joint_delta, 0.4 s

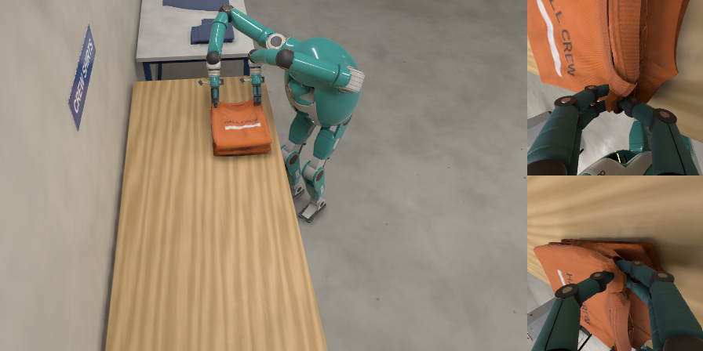R joints 85 109 -76 126 -74 38 -19, 453 -303 897, 35 40 -84, -54 -65 -54, 1, tips 0 -8 142, 12 9 145, -12 10 145. L joints 147 -11 -94 80 -71 93 -17, 289 -168 899, 36 41 -84, -53 -65 -54, 3, tips 0 9 142, 12 -12 145, -12 -10 144. Torso joints 413. Base. Camera 1715 1168 2375, -52 -46 -72, -69 73 3

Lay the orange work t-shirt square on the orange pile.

R485500490499496479486499t500521488i500482491m500481491 L499480488487502488503497t500480488i500519491m500517492 T499 B500500500
